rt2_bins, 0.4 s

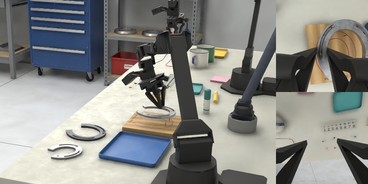R 396 -471 199, 0 -4 -100, 2 100 -4, 66. L 285 62 66, -36 7 -93, 7 100 4, 21. Camera -183 1538 631, 33 -89 -32, -93 -36 2

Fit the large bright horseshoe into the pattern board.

0 128 128 128 128 128 128 0 132 125 123 125 129 129 194
